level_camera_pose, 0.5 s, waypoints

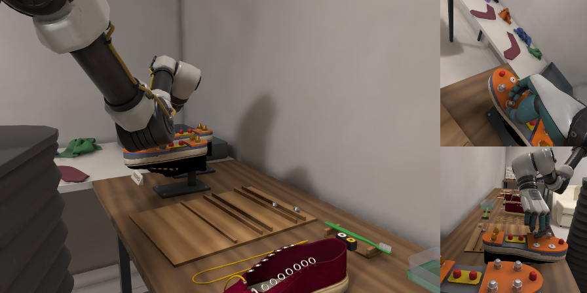R -184 248 1062, 0 100 0, -79 0 62, 21, tips 15 29 124, 24 65 125, 7 65 125, -10 41 66, -21 39 59. Base. Camera 418, 0 24 97, 100 1 0
R454562516500600500421500562021t500500500i500500500m500500500r500500500l500500500 B500500500

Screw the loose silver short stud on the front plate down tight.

R454562516500600500422500562012t500504500i499495501m500496500r500500499l501500499
